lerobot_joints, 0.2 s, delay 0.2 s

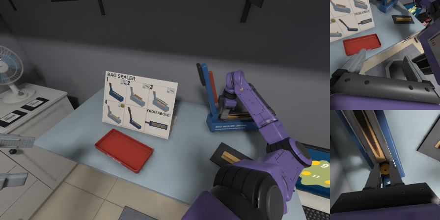R joints -40 62 -116 91 14 140 63, 284 -678 938, 0 -1 -100, -60 80 -1, 24. L joints 116 48 82 98 129 83 -81, 448 48 1167, -22 -75 -62, -97 26 3, 94. Torso joints 722. Base. Camera 109 -59 1451, 54 -54 -65, -71 -71 0
{"right_j1.pos": -40.1, "right_j2.pos": 62.1, "right_j3.pos": -116.3, "right_j4.pos": 90.8, "right_j5.pos": 14.0, "right_j6.pos": 139.8, "right_j7.pos": 63.5, "right_grip.pos": 26, "left_j1.pos": 116.1, "left_j2.pos": 47.9, "left_j3.pos": 82.4, "left_j4.pos": 98.4, "left_j5.pos": 128.7, "left_j6.pos": 83.0, "left_j7.pos": -81.5, "left_grip.pos": 100, "t1.pos": 722.4, "forward.pos": 0.0, "left.pos": 0.0, "turn_left.pos": 0.0}

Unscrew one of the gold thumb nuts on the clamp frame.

{"right_j1.pos": -49.8, "right_j2.pos": 65.3, "right_j3.pos": -112.5, "right_j4.pos": 89.5, "right_j5.pos": 25.5, "right_j6.pos": 131.3, "right_j7.pos": 13.5, "right_grip.pos": 17, "left_j1.pos": 116.1, "left_j2.pos": 47.7, "left_j3.pos": 82.4, "left_j4.pos": 98.2, "left_j5.pos": 128.7, "left_j6.pos": 83.0, "left_j7.pos": -81.5, "left_grip.pos": 100, "t1.pos": 722.3, "forward.pos": 0.0, "left.pos": 0.0, "turn_left.pos": 0.0}
